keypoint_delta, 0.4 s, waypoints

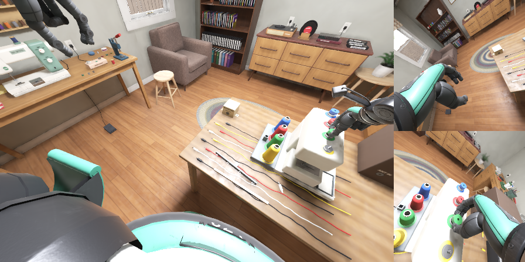R 499 379 306, -1 100 0, 71 1 70, 21, tips 16 27 124, 24 63 125, 7 64 125, -10 43 56, -22 42 51. L -272 97 338, 5 99 13, -34 13 -93, 40, tips 15 -19 125, 24 -74 126, 6 -74 125, -10 -40 66, -21 -40 59. Base. Head 20 48. Camera 645, -1 77 64, 100 1 0

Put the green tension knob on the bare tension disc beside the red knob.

R503501500501501531495501466t500515496i498492498m499490496r500500500l501500500 L501500500498500496501499504t500500500i500499500m500500500r500500500l500500500 B500500500
